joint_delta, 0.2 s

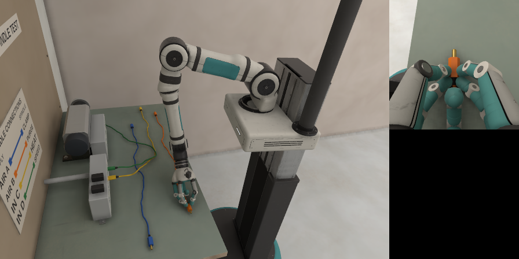R joints 2 68 122 -91 -43 130, 344 162 18, -11 68 -72, 67 -48 -56, 18, tips 0 -21 147, 19 -6 147, 7 7 145, 12 -17 93, -9 -5 145. Torso joints 863. Base. Camera 479 903 904, -15 -82 -56, -99 14 7

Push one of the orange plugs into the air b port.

R500500500500500500485t500500500i500500500m490492492r500500501l511506492 B500500500
